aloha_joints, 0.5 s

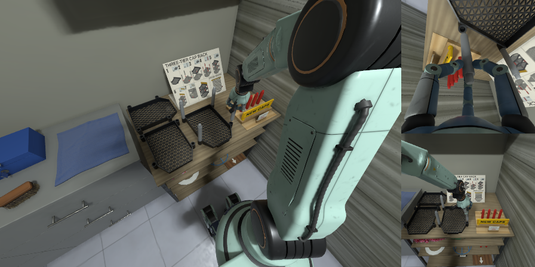R joints 20 12 113 -7 25 -21, 462 -199 188, 30 -22 -93, 95 17 27, 19, tips 0 -18 146, 15 9 147, -15 8 146. Torso joints 235. Base. Camera 41 182 691, 53 -22 -82, -39 -92 0
[0.350, 0.207, 1.974, -0.126, 0.440, -0.373, 0.13, 0.000, -0.018, 0.146, 0.015, 0.009, 0.147, -0.015, 0.008, 0.146, 0.235, 0.000, 0.000, 0.000]

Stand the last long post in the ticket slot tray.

[0.350, 0.219, 1.975, -0.119, 0.434, -0.388, 0.03, 0.000, -0.010, 0.143, 0.004, 0.001, 0.141, -0.006, 0.004, 0.142, 0.235, 0.000, 0.000, 0.000]
